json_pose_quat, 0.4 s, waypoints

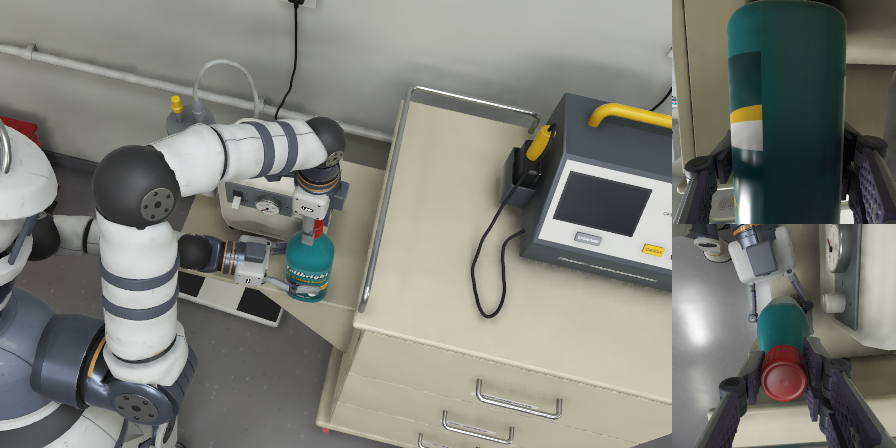R 335 -366 252, 0 -1 -100, 100 -9 0, 33. L 336 -376 83, 17 -97 -17, 98 18 0, 68. Camera -163 -435 1132, 50 3 -86, 21 -97 9
{"right": {"position": [0.335, -0.366, 0.252], "rotation": [0.002, 0.740, 0.673, -0.002], "gripper": 0.033}, "left": {"position": [0.336, -0.376, 0.083], "rotation": [0.495, 0.490, 0.586, -0.415], "gripper": 0.068}}

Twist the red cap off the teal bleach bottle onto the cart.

{"right": {"position": [0.335, -0.366, 0.254], "rotation": [0.003, 0.399, 0.917, 0.002], "gripper": 0.020}, "left": {"position": [0.335, -0.377, 0.082], "rotation": [0.495, 0.493, 0.585, -0.412], "gripper": 0.055}}
